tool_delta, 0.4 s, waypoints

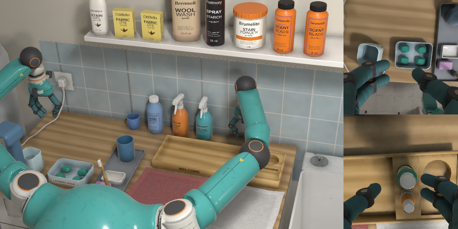R 223 1132 1617, 6 98 17, 95 -1 -32, 56, tips 0 -37 146, 12 36 147, -12 36 147. L -482 984 1591, 4 99 14, 95 0 -31, 31, tips 0 25 145, 12 -23 146, -12 -24 147. Base. Camera 1258, -3 54 84, 100 5 0

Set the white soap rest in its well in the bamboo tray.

R468428465500501500533t500483500i500517500m500517500 L500501501500500500501t500501500i500500500m500500500 B500500500
